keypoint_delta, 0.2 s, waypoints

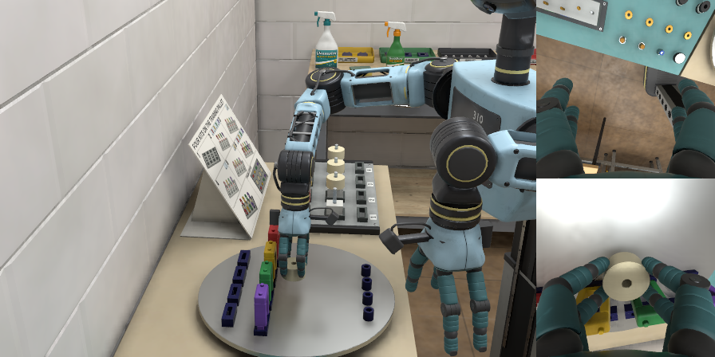R 43 748 1185, -2 99 -14, -14 -14 -98, 33, tips 19 -25 130, 19 25 131, -19 25 131, -19 -25 131. L 218 506 689, 0 100 0, -16 0 99, 112, tips 19 66 131, 19 -66 131, -19 -66 131, -19 66 131. Base. Camera 843, -1 42 91, 100 2 0

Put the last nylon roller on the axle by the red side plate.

R515476566499499486490503518t499512496i500481494m500481494r500519494 L500500501500500499500499499 B500500500
